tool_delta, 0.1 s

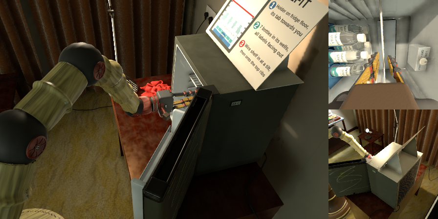R 175 717 838, 96 1 29, 1 -100 0, 28. Base. Camera 1780, 3 69 72, 100 -5 0

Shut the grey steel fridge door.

R500501457500500500500 B500500500
